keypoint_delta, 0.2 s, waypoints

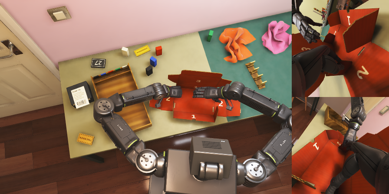R 262 1349 421, -7 100 2, -97 -7 21, 81, tips 13 -30 90, 17 110 89, 4 106 93, -10 111 88, -26 105 71. L 105 1410 477, 6 92 38, -99 1 12, 0, tips 10 -35 103, 14 -44 105, 6 -38 53, -9 -36 47, -18 -35 43. Base. Camera 1448, -4 95 31, 100 5 0

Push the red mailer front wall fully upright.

R542474480475506500480488511t500499499i500500500m500504497r500499501l499501499 L502509500493500498502500497t510463474i510540468m500500500r500501500l500500500 B500500500
